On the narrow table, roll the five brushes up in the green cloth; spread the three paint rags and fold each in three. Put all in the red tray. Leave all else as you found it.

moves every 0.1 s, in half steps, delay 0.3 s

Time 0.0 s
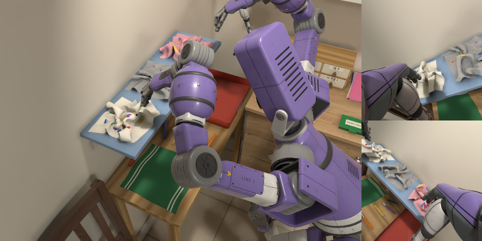C547 R541669519500600500403500524096t515488623i521606624m504606625r487607622e613673532 L480679439500600500597500476096t515512623i521394624m504394625r487393622e502663364

hold
E490505
E465516
E431531
E402545
E387552
E392550
E416538
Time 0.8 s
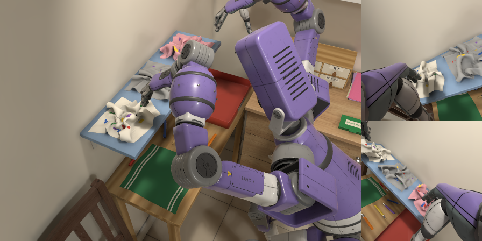C547 R540669519500600500403500524096t515488623i521606624m504606625r487607622e613673532 L480679439500600500597500476096t515512623i521394624m504394625r487393622e502663364

hold
hold
hold
hold
hold
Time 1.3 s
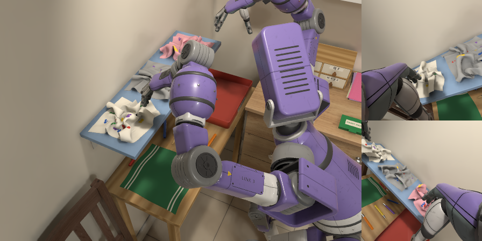C547 R541669519500600500403500524096t515488623i521606624m504606625r487607622e613673532 L480679439500600500597500476096t515512623i521394624m504394625r487393622e502663364

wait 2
E503501
E517501
E542500
E573500
E603500
E628500
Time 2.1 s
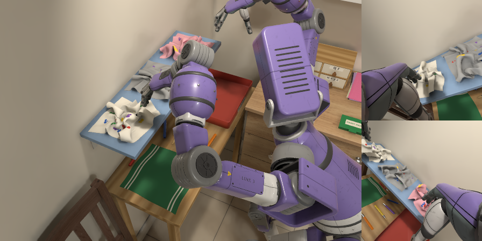C547 R541669519500600500403500524096t515488623i521606624m504606625r487607622e613673532 L480679439500600500597500476096t515512623i521394624m504394625r487393622e502663364

E647500
E657500
E660500
E654500
E638500
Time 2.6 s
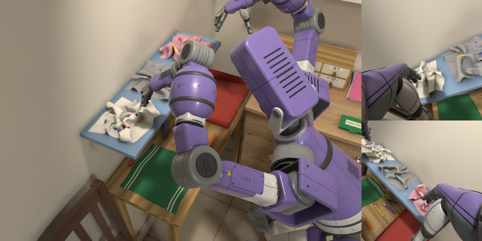C547 R541669519500600500403500524096t515488623i521606624m504606625r487607622e613673532 L480679439500600500597500476096t515512623i521394624m504394625r487393622e502663364

E616500
E588500
E554500
hold
hold
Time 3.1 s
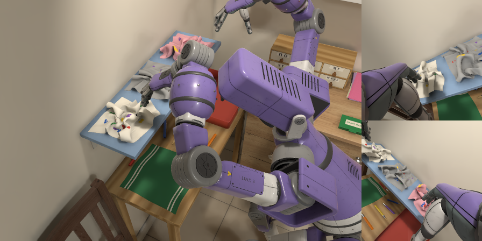C547 R541669519500600500403500524096t515488623i521606624m504606625r487607622e613673532 L480679439500600500597500476096t515512623i521394624m504394625r487393622e502663364

hold
hold
hold
hold
hold
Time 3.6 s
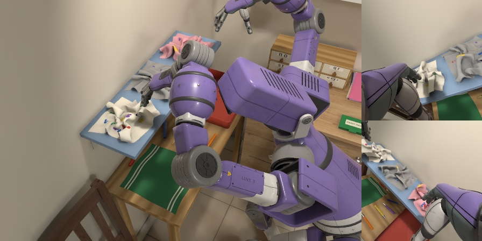C547 R541669519500600500403500524096t515488623i521606624m504606625r487607622e613673532 L480679439500600500597500476096t515512623i521394624m504394625r487393622e502663364

B497501493
B491505478
B484509460
B478511448
B476512444
B479512449
B484509459
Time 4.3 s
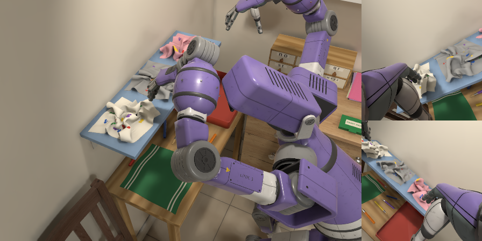C547 R554669520500600500405500532096t515488623i521606624m504606625r487607622e624673528 L487680446500600500595500468096t515512623i521394624m504394625r487393622e502663368

B491505477
hold
hold
hold
hold
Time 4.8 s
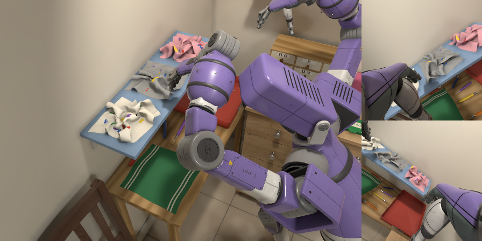C547 R578668518500600500411500546096t515488623i521606624m504606625r487607622e651673514 L501679454500600500589500454096t515512623i521394624m504394625r487393622e504662377

hold
hold
hold
E498499
E482490
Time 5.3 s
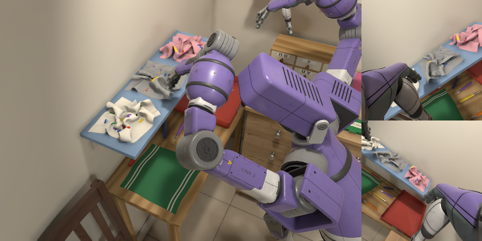C547 R577669518500600500411500545096t515488623i521606624m504606625r487607622e651673515 L500679455500600500589500455096t515512623i521394624m504394625r487393622e504663377

E453475
E425461
E413455
E422460
E451474
